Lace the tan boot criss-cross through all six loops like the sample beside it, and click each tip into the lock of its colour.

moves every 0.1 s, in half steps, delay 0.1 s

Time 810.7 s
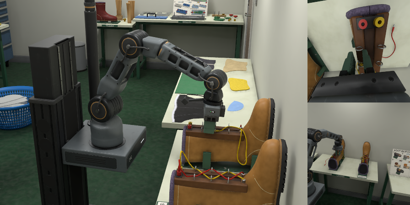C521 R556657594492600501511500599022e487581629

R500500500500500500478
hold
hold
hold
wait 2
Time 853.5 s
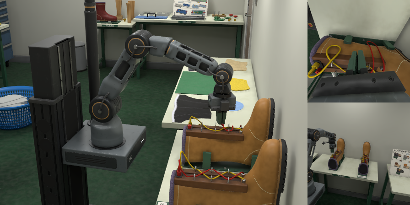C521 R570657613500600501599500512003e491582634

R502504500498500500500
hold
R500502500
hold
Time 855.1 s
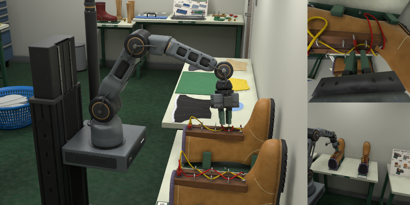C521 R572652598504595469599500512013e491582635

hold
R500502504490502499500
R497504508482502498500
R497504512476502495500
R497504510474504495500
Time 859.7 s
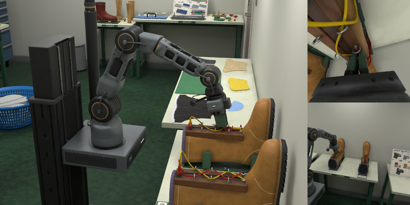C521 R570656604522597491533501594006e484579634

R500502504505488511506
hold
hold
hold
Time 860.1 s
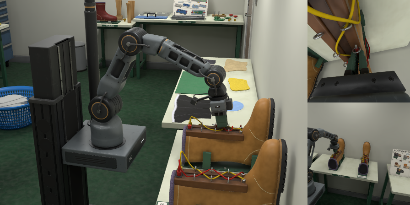C521 R570657604518598495528500596012e486580634

hold
hold
hold
hold
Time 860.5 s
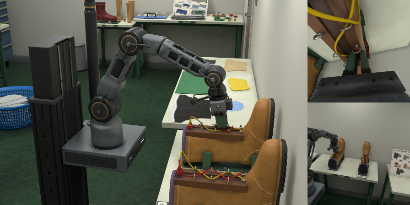C521 R570657604518598495528500596012e486580634

hold
R500488498
R500478498500500502505
R498476500501500506500
R494480503503500512500
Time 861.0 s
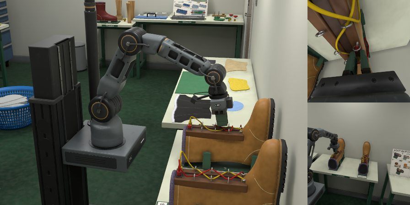C521 R570654604517598495528500596012e485580634

R477490510504500519500
R460498514506500523500
R450502517507500525500
R450504517507500525500
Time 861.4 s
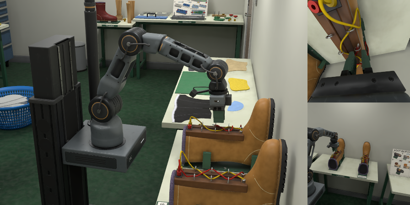C521 R566652606505600498528501596017e486580634

R465510512506500519500
R481514506503500510500
R494522501
R500524500500500502500
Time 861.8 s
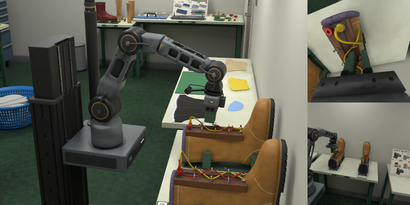C521 R558654608492600502528500596017e485579634

R504516500
R504508498
hold
hold
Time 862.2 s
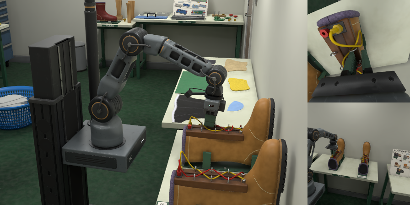C521 R558657608491600502528501596017e487580634

R500498500500500500483
hold
R500500500
hold
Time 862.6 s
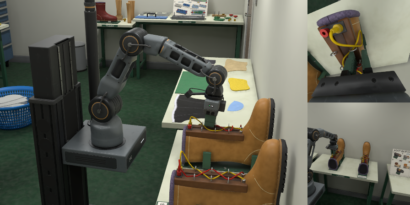C521 R558657608491600502528501596014e487580634

hold
hold
hold
R502500502
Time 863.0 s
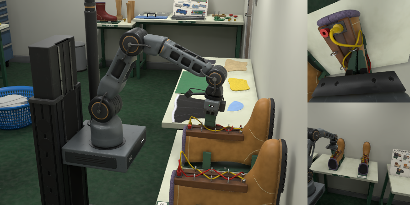C521 R558657608491600502528501596003e487580634

hold
hold
hold
R498496500503494510500
R498494498506488523500
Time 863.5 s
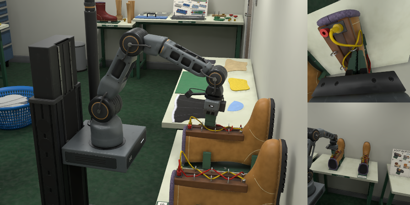C521 R558657608490600502528501596003e487580634

R496492496507480531500
R495490491507472533500
R491488489503462530500
R487490487501456524500
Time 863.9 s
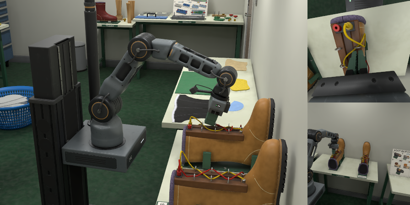C521 R558655607468595503510500600003e494585631

R484488482499450514500
R484488478499446506500
R485490472502446496500
R487494466507446489500
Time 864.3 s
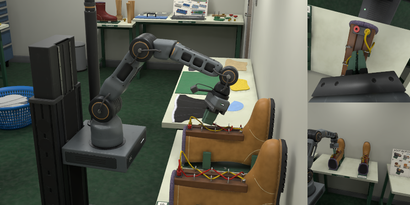C521 R554653602463592488468499595003e494584632

R490496463508446483500
R492498463510446483500
R490500461512448483500
R490504457516450484500
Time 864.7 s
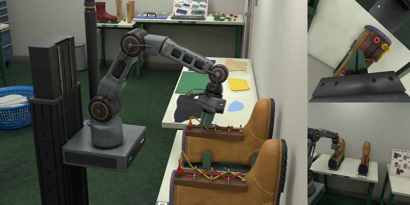C521 R552652595479596484437499578003e487581633

R491506455518452484500
R494508461516458486500
R500512480513472487500
R506516503513484491500
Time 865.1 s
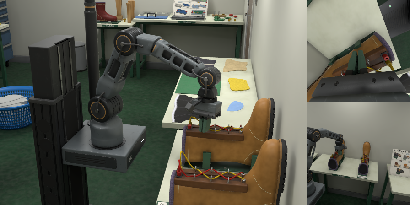C521 R550654586496600493415500552003e482579630

R509518513511492493500
R508516515511496495500
R505512511
R502508504502500498510
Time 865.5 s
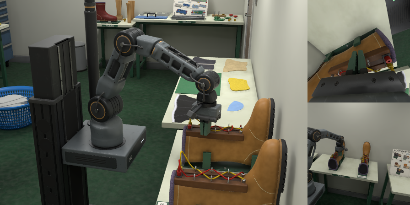C521 R552657589500600499413500549003e482579629

R500504502
hold
hold
hold
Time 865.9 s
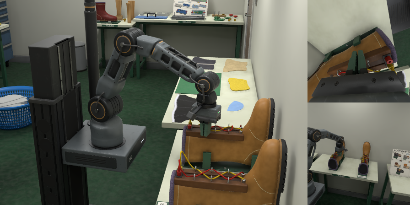C521 R552658589500600500413501549006e482579629

hold
R500498502
R505488511504500500500
R512476521508500497500
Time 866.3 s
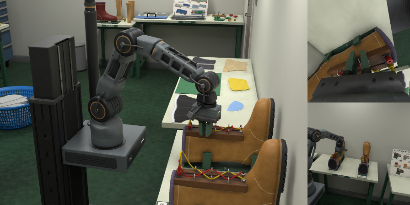C521 R552658590500600500413500549013e482579629

R522476539521500488500
R529480551534500481500
R525486547534500481500
R520490536528500485500
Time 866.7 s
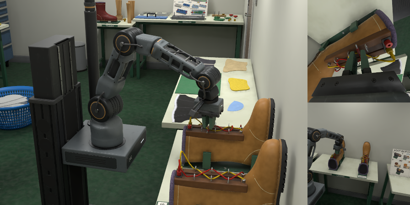C521 R558653599511597520413500549013e482579629

R510496519515500492500
R503500506506500497500
hold
R500500500
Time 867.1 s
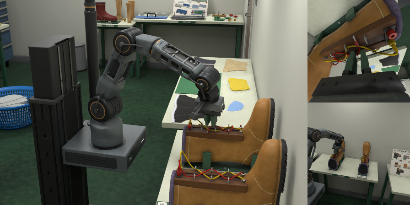C521 R559652602515595527413500549013e482579629

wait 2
R498502498509498495500
R496504496517498492500
R497506494521498488500
R496506496521498488500
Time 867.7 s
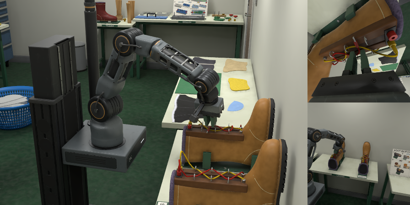C521 R559653601519592535412500548013e482579627

R496510496517498492500
R498514498509500495500
R500512500
R500506502
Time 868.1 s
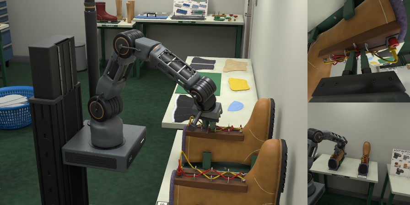C521 R558655600523587543412500547013e482580625

hold
hold
R500504502500498502487
hold
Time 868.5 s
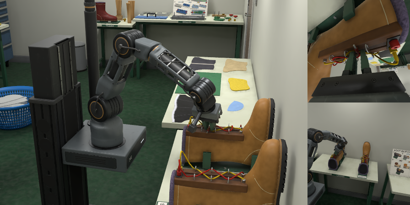C521 R558655601524587543412501548013e482580625

R500504500502500500500
hold
hold
hold
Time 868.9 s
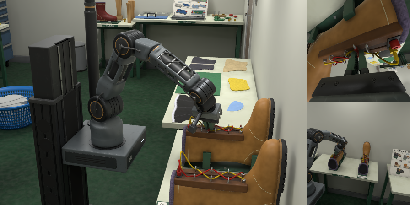C521 R558655600524587544412501547005e482580625

R498504500500500502500
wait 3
R497490492500506502500
R496480481500514502500
R495476473500528500500
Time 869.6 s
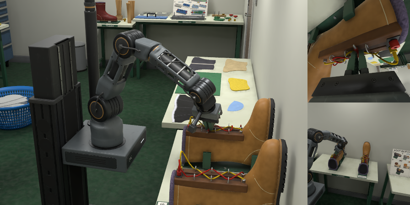C521 R558654600524587543413500549005e482580625

R495482469500538500500
R499488476500546498500
R503496486500550498500
R508500505500550500500
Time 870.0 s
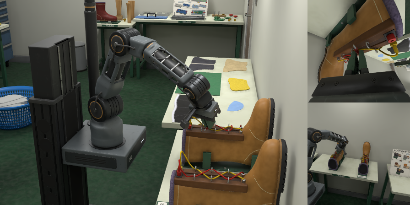C521 R557650594537586534432500573005e476578627

R512502521500548500500
R513502528498546500500
R509504525500544500500
R506512517500532500500
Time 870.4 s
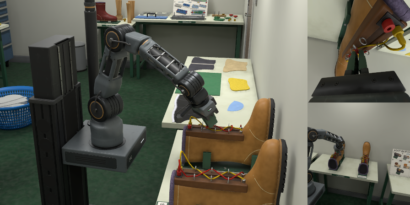C521 R559651597545587521458500591005e472576632

R505518511500520500500
R502512502500510500500
R500504500
hold
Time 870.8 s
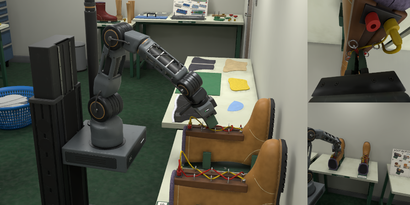C521 R560654600548587513474500597005e471575634

hold
hold
R496500498500502500500
R494502495
R490504495500506504500
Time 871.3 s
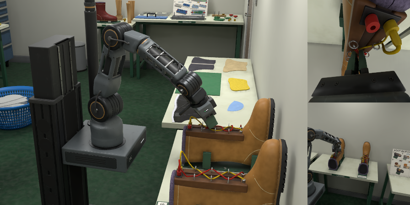C521 R560654599548587512475500597005e471575634

R489504493499510510500
R487504491498516516500
R487506491498524522500
R491508491499532528500
